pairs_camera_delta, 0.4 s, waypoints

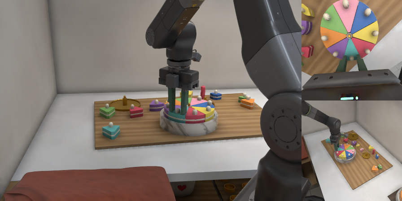R 82 24 1039, 0 94 34, 81 20 -56, 30. Base. Camera 462, 0 -94 -34

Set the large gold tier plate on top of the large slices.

position x=+0 y=-15 z=-4 rotation rx=+0.0 ry=+0.0 rz=+0.1 | base forward=+0 left=+0 turn_left=+0.0
